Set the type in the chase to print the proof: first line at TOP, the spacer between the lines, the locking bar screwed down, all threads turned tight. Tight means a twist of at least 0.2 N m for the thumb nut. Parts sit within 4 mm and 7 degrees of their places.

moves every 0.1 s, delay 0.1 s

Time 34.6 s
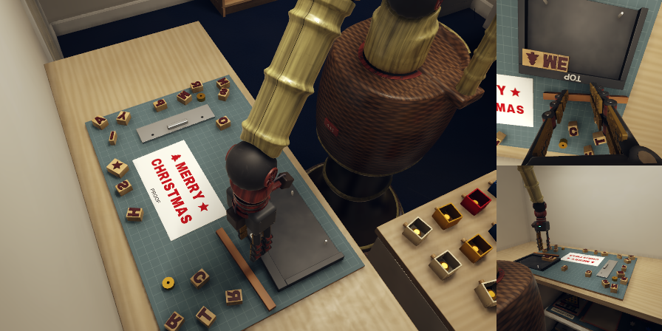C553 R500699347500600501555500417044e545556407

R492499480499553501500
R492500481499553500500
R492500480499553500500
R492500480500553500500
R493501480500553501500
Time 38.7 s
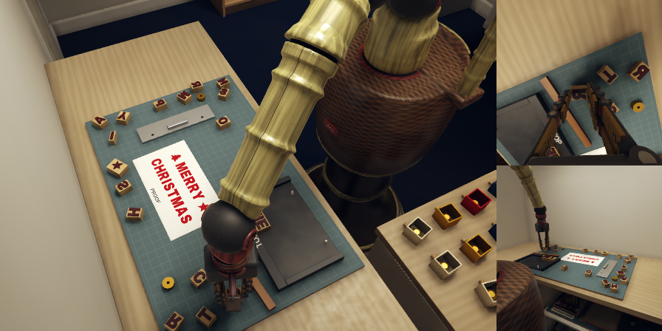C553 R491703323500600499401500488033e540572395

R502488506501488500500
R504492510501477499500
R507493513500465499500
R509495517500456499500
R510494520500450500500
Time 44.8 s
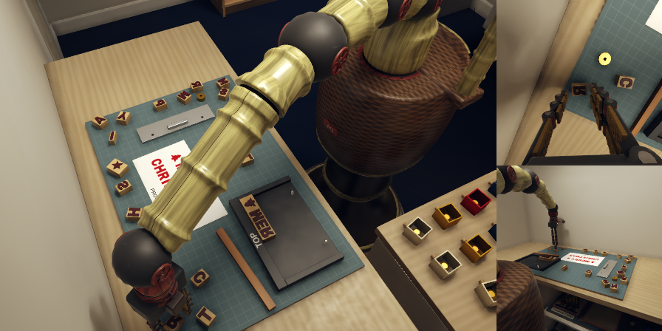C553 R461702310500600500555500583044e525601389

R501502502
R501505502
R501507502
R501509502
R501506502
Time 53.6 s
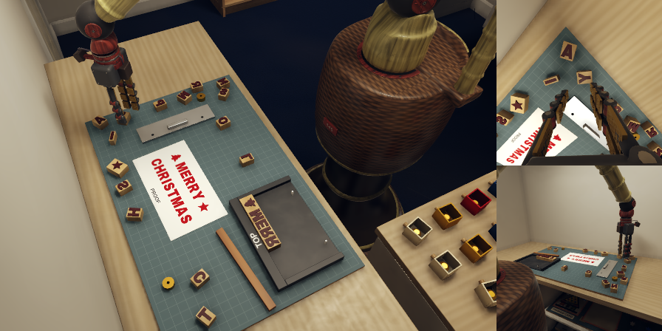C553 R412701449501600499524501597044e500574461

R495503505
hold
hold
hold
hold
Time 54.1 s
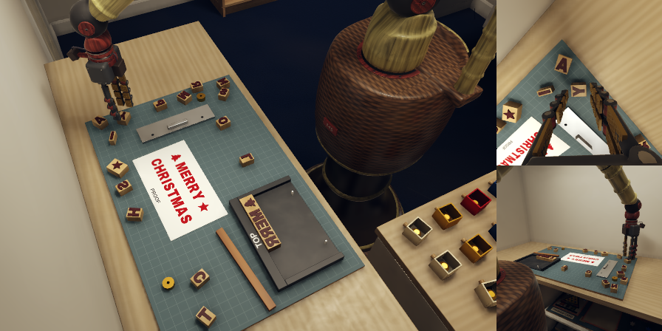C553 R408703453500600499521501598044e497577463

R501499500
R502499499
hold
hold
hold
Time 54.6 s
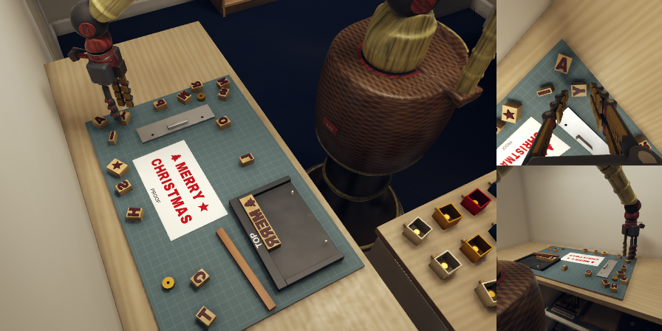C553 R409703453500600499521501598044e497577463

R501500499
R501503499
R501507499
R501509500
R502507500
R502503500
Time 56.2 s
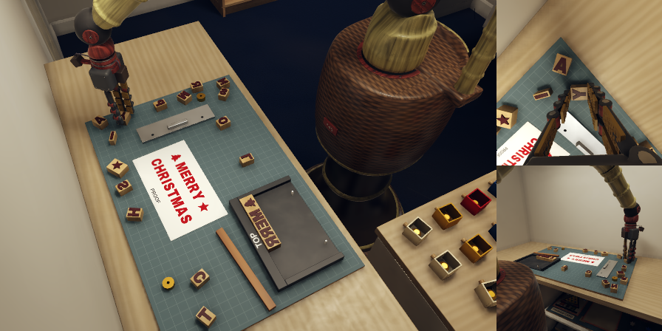C553 R408708452499600499521501598033e496580463

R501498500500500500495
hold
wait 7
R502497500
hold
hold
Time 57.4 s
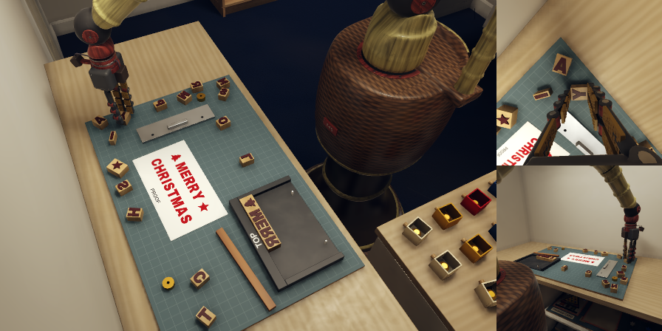C553 R408708452499600499521501598033e496580463

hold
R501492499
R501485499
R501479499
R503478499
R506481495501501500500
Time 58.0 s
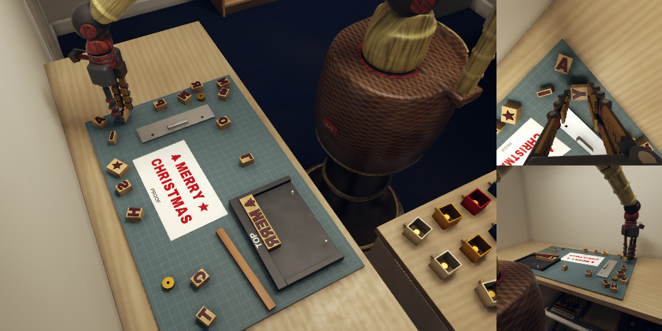C553 R409703452499600499521501598033e498577463

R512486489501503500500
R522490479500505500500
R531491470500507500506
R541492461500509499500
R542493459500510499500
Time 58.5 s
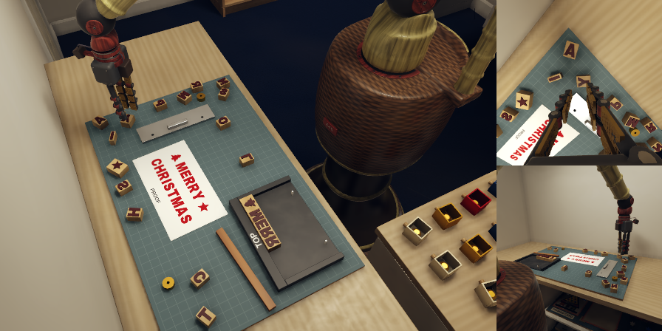C553 R417697444499600500527501596028e504568459

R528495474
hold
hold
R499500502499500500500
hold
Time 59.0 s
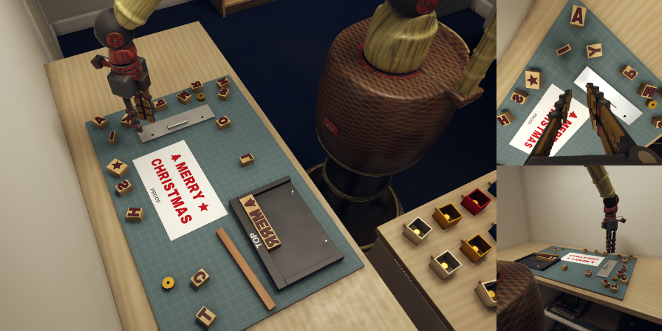C553 R428695433499600500536500593030e510562453

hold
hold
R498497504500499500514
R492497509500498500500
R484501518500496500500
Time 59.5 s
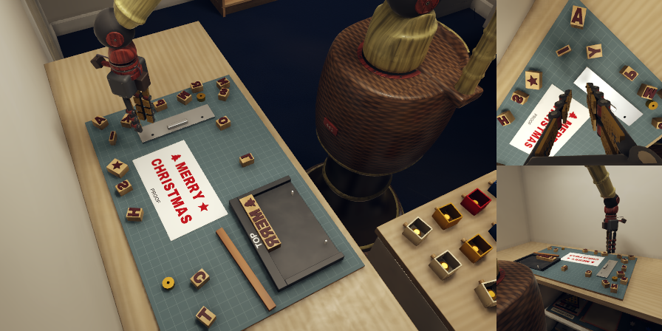C553 R428695434499600499535501594030e510562454

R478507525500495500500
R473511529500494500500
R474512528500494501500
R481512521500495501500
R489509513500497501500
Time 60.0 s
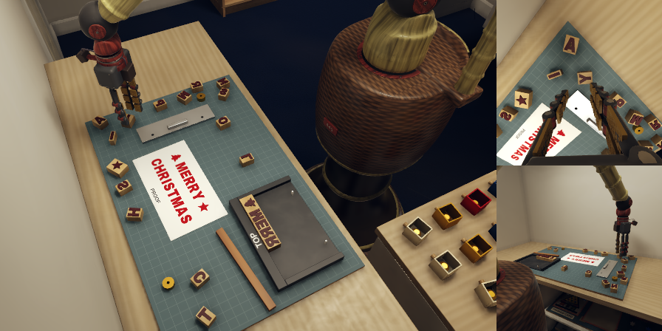C553 R417699445500600499528501596044e502571460

R496503505
hold
R502498500
hold
hold
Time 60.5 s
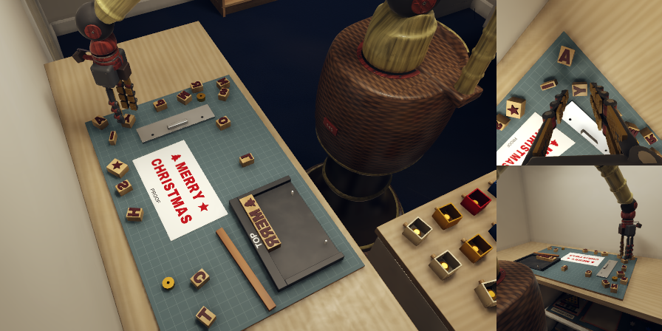C553 R412702450499600499524501597044e500574461

hold
R501502500
R501505500
R501508500501500500500
R500508500
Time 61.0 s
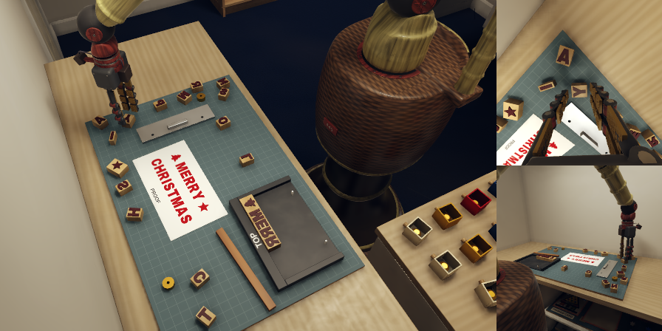C553 R412705450499600499524501597044e499576461

R501506500
R502504500
hold
hold
R501497500500500500486
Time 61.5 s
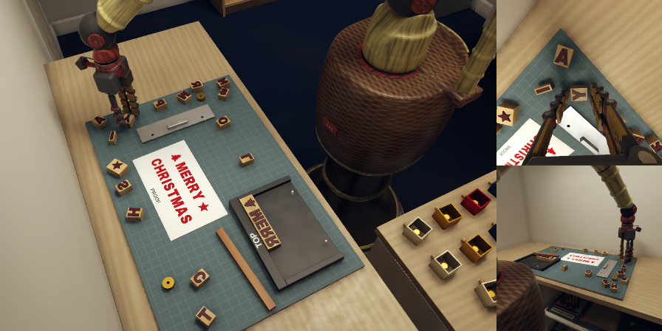C553 R412708450499600500524500597044e498578461

R501498500
hold
hold
hold
hold
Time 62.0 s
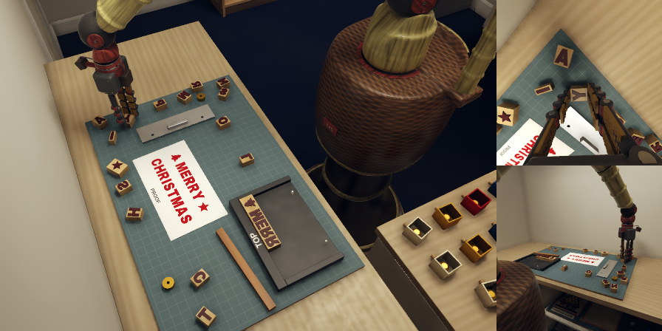C553 R412708450500600500524500597033e498578461

hold
hold
R501498499500500500495
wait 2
R502498500
hold
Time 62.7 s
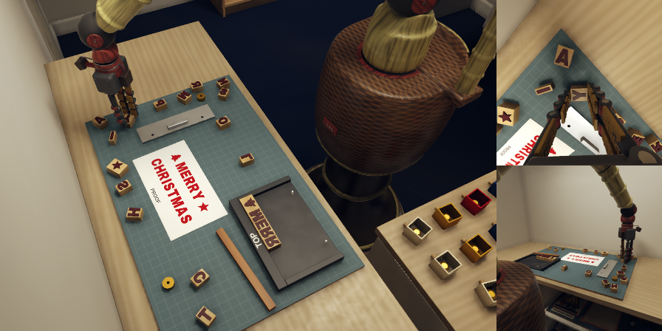C553 R412708450500600500524500597033e498578461

hold
hold
R501491500
R501485500
R501479500
R503479499
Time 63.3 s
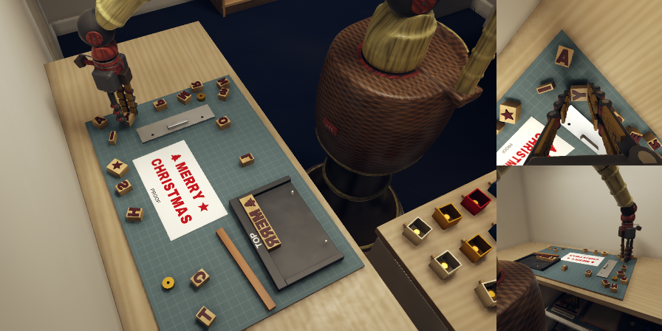C553 R412705450500600500524500597033e499576461

R506480495500501500500
R512486489500502500500
R521490479500504500500
R530491470500507500500
R539492462500509500500
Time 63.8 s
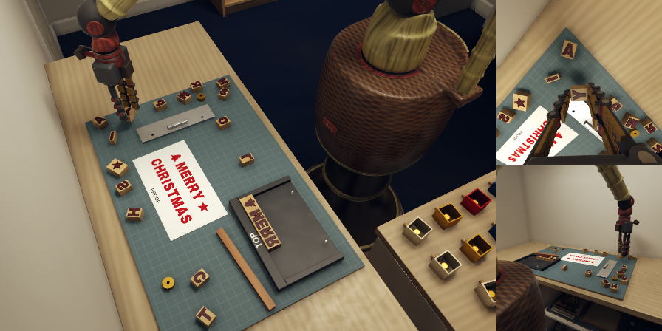C553 R416698445499600500527500596033e503569459

R544493458500510499500
R546494456500510499500
R545495456500510499500
R545495456499511500500
R545496456499511500500
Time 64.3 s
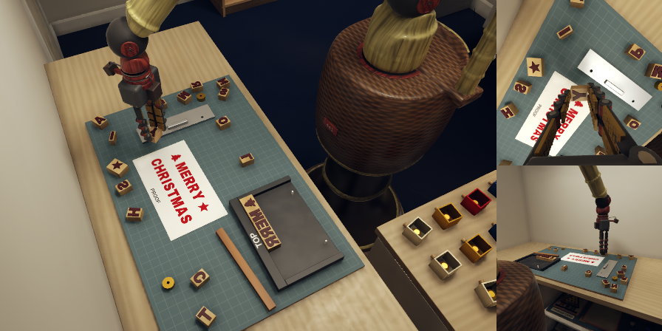C553 R438695424499600501544500590033e516558448

R546496456499510499500
R546497456500510499500
R545497456500511499500
R545498457499511499500
R544499457499510499500
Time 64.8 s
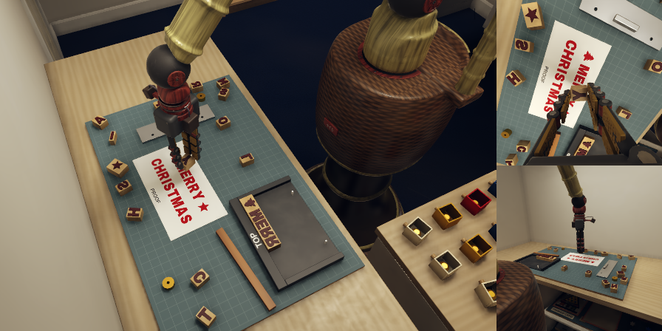C553 R462694400499600501561500579033e529551437

R544499457499510500500
R544500457499510500500
R545500457499510499500
R544501457499510499500
R543501457499511500500
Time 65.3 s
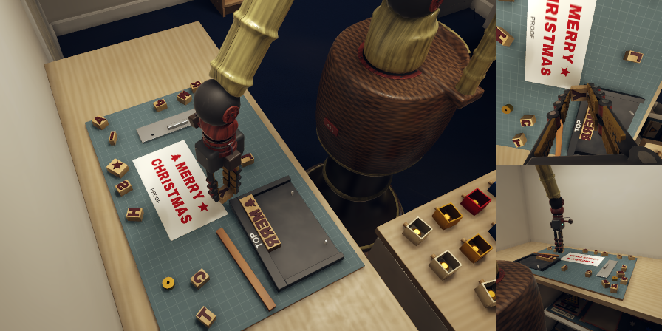C553 R484695380499600500573501568033e541549425

R544502457499511500500
R544502457499510499500
R540503461499509499500
R533504467499508499500
R523506477499506499500
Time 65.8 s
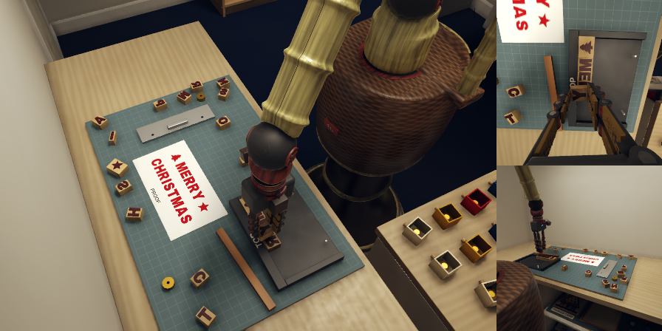C553 R507696357499600500585501553033e552550413

R514506486499504500500
R506504494
hold
hold
hold
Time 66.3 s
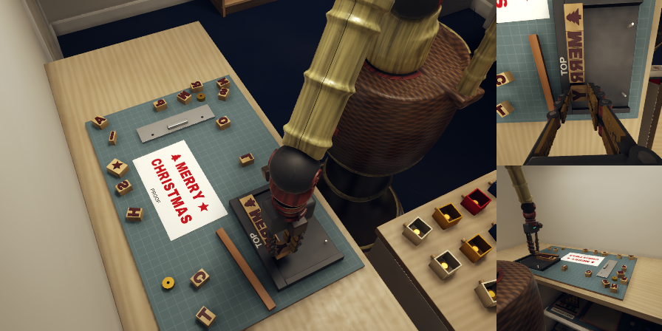C553 R516700347499600500589501545033e554553408

hold
hold
R500498502
hold
R499498502
hold
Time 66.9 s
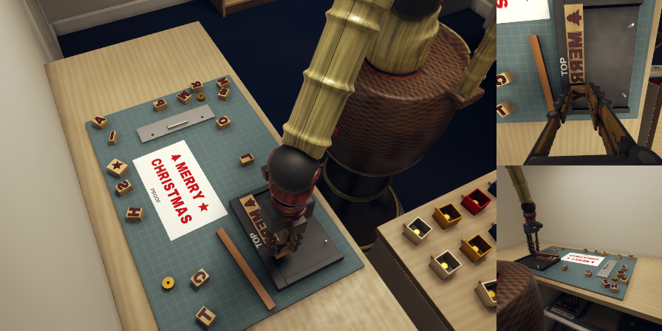C553 R516700347499600500589501546033e554553408

hold
hold
R501504502
R501509502
R500512502
R500510501
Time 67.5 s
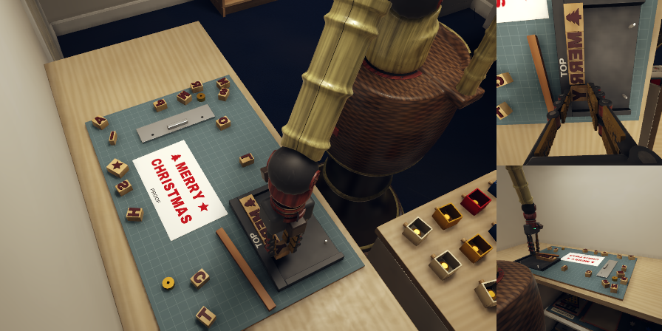C553 R516702348499600500589501546033e554554407

R500507502
R499503502
R497501502
R497500502500500500510
R498499502500500500507
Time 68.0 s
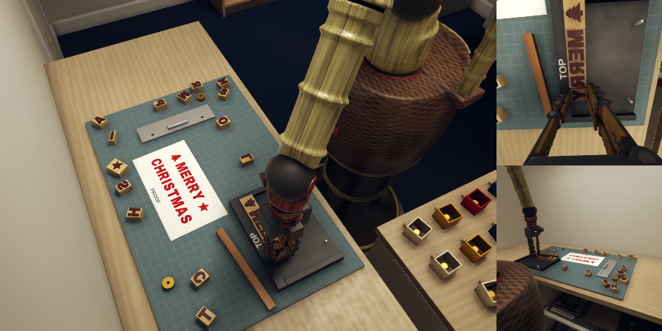C553 R515706348499600500589501546033e552557406

hold
hold
hold
hold
hold
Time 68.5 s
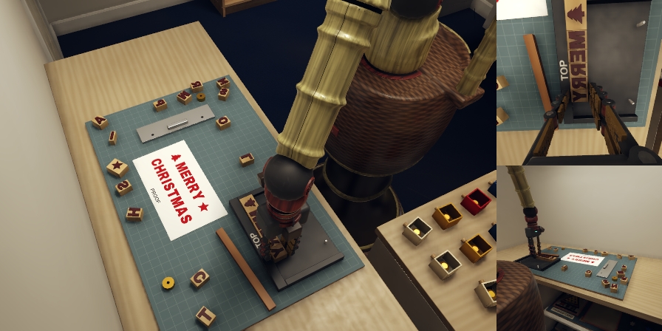C553 R515706348499600500589501546040e552557406

hold
R501490501
R500483502500500500504
R495481504500499500500
R488486509500498500500
R476490515500497500500
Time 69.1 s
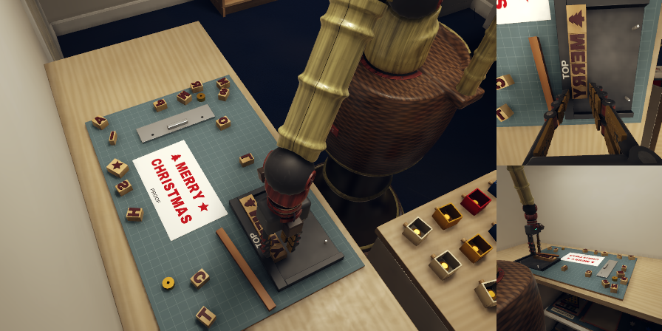C553 R514701348499600500589501546040e553554408

R465492522500495500500
R455493528500493500500
R449494532500492500500
R448495533500492500500
R448496533500492500500
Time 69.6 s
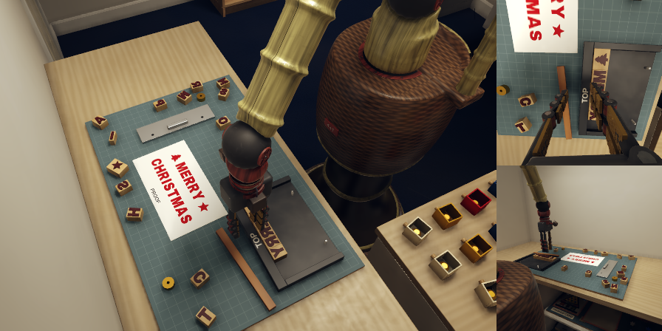C553 R494698360500600500584501555044e543553415

R448496532500491501500
R447496532500491501500
R448498533501492501500
R447499533500492501500
R447499532500492501500
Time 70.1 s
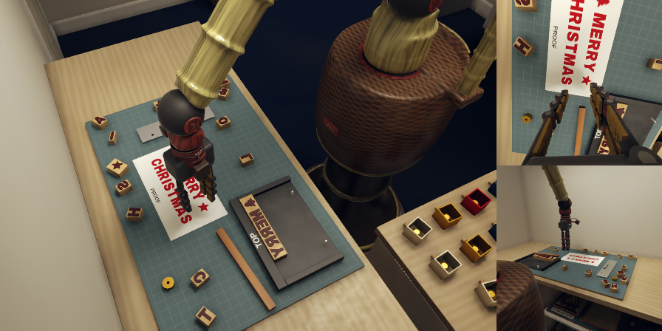C553 R466697376500600500574500567044e529557424

R448500533500492501500
R448501533500491501500
R448502533500491501500
R447502532500492501500
R448503532500492501500
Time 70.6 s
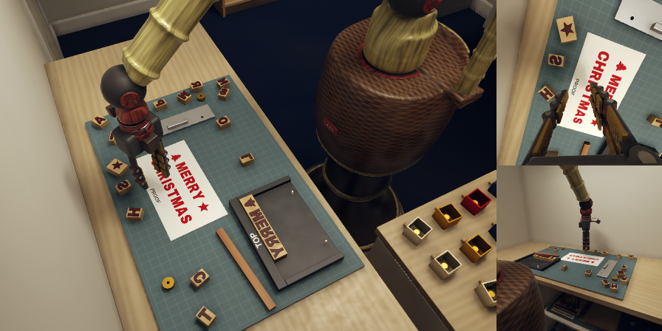C553 R441698391500600499564501577044e514567433

R453504529501493501500
R461505525501494501500
R472506517500495501500
R484507511
R494505504
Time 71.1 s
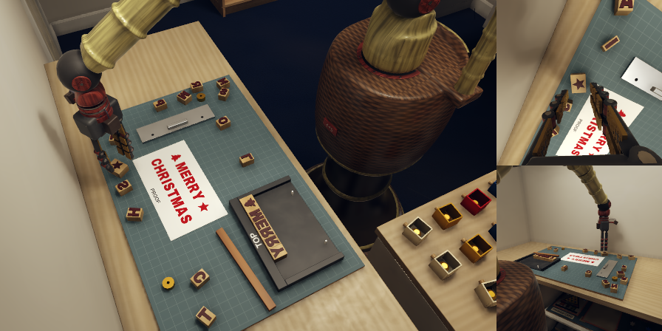C553 R414701407500600500552500585044e501580439

hold
hold
hold
hold
hold
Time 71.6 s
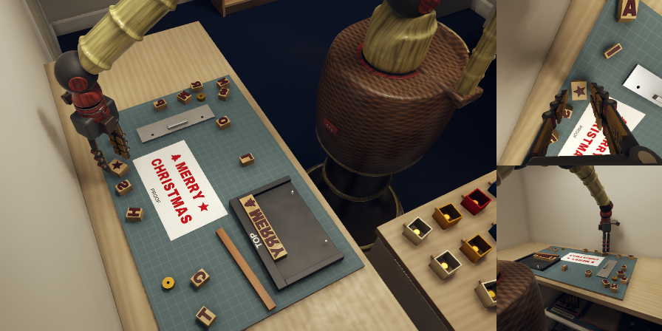C553 R413703408500600499552501585044e500582440

hold
R502498499
hold
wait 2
R501502501
R501505501
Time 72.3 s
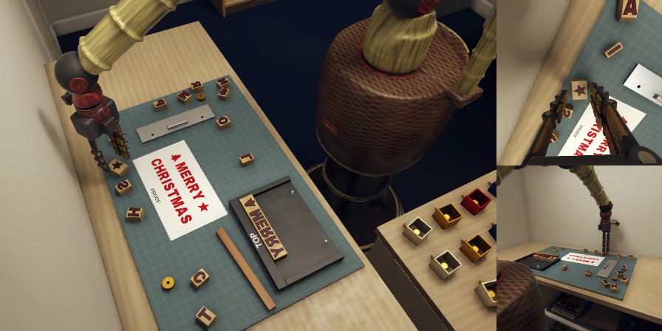C553 R413703408500600499552501585044e500582439

R502508501
R501508500
R502507500
R502504501
R502501501
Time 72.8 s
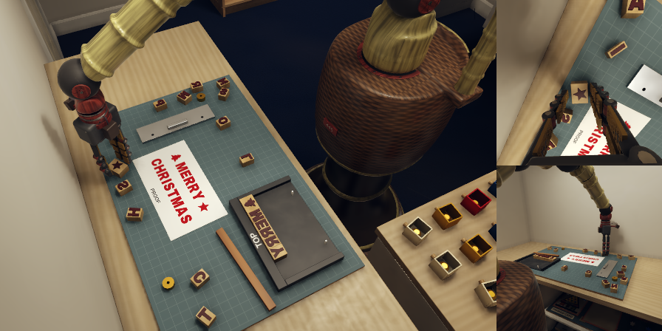C553 R413707408500600499552501585044e499585439

hold
R501498500500500501486
hold
hold
hold
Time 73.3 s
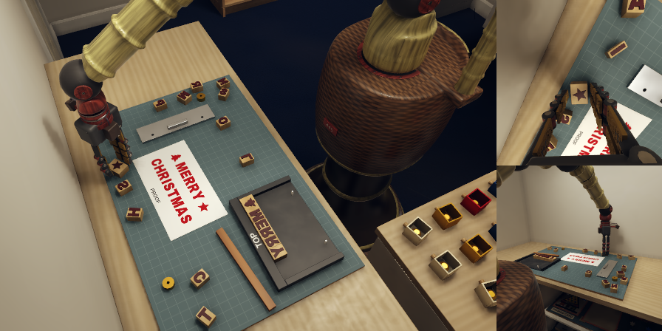C553 R413708408499600500552501585044e499585439

hold
hold
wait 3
R501498500500500500495
hold
hold
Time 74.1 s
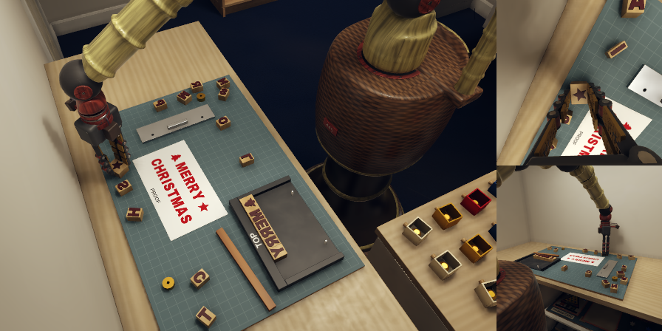C553 R413708408499600500552501585033e499585439

hold
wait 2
R501492501
R501485501
R501479500
R503478499
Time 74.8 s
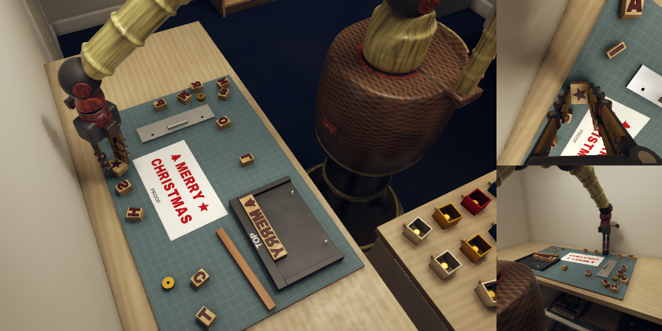C553 R413705408499600499552501585033e500583439

R507481497
R513486493500501499500
R524490486500503499500
R534491478500505500500
R544491472500507500500
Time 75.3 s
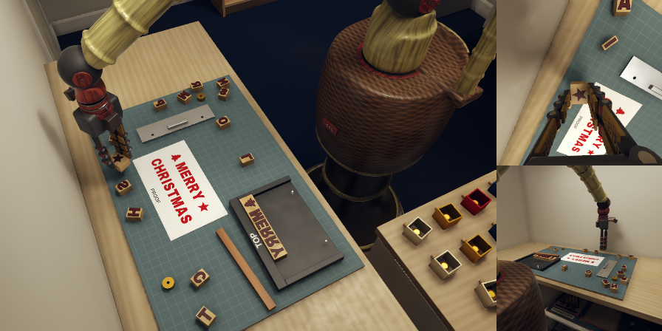C553 R418698405500600499554501584033e504576438

R550492469500507500500
R551493468500507500500
R551495468500507499500
R551495469500508499500
R551496469500508499500
